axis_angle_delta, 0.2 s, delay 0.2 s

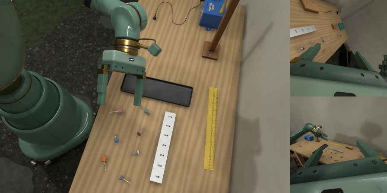R 409 -69 1172, 41 91 -7, 89 -39 26, 110. L 444 309 1046, 69 -57 -44, -16 -72 68, 110. Camera 660 234 1573, -33 23 -91, 55 84 1

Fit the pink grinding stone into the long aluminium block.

right position: 0.0 0.0 0.0; rotation: 0.46 -0.26 0.85 0.1
left position: -2.5 -4.1 -8.7; rotation: -0.15 0.98 0.14 49.7
